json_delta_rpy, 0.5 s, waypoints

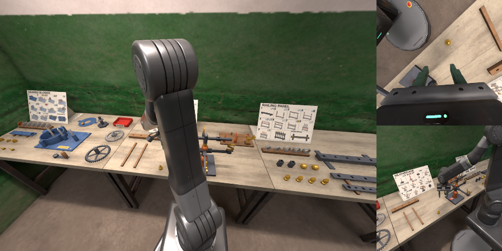R 390 191 177, -1 -1 -100, 59 81 -1, 55. Base. Head 7 38. Camera -83 12 736, 79 10 -61, 12 -99 0

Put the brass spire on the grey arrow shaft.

{"arm": {"position": {"x": -13.7, "y": 61.7, "z": -129.3}, "rotation": {"roll": 0.3, "pitch": -0.5, "yaw": 21.6}}, "head": {"pan": -0.1, "tilt": 0.0}}
